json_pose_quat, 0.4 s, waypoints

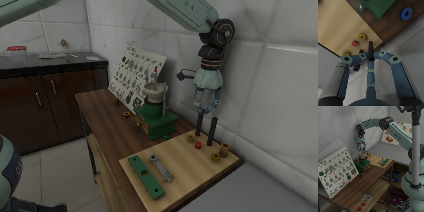R 618 -151 126, 1 0 -100, 96 26 1, 11, tips 0 -13 146, 13 8 146, -11 6 146. Base. Camera 196 -485 394, 51 73 -45, 83 -55 4
{"arm": {"position": [0.618, -0.151, 0.126], "rotation": [0.001, 0.607, 0.795, 0.004], "gripper": 0.011, "thumb": [0.000, -0.013, 0.146], "index": [0.013, 0.008, 0.146], "middle": [-0.011, 0.006, 0.146]}, "base": [0.000, 0.000, 0.000]}

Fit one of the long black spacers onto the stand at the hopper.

{"arm": {"position": [0.616, -0.128, 0.187], "rotation": [0.003, 0.607, 0.795, 0.000], "gripper": 0.000, "thumb": [0.000, 0.001, 0.139], "index": [-0.005, -0.003, 0.135], "middle": [0.007, -0.003, 0.135]}}
